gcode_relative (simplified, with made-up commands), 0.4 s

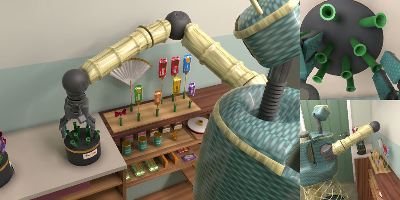R 629 214 117, 12 -1 -99, 62 79 7, 87. Camera -127 655 815, 56 -62 -54, -73 -68 4

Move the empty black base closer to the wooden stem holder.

G91 G1 X-0.2 Y-0.1 Z-5.3 A-0.4 B0.6 C0.0 S77.9
